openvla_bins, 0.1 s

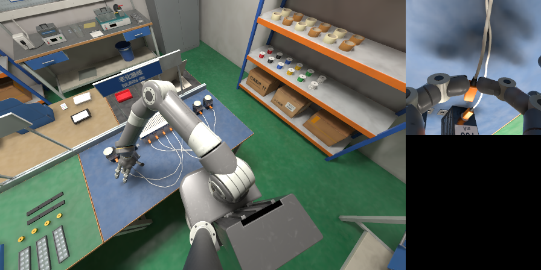R -492 220 932, -29 57 77, -39 67 -64, 8, tips 0 -17 158, 30 94 176, 0 14 160, -30 95 176. Base. Camera 1782, 0 -50 -86

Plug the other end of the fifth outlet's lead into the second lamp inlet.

127 117 139 128 134 140 0 128 128 128 128 128 128 128 128 128 128 128 128 128 128 128
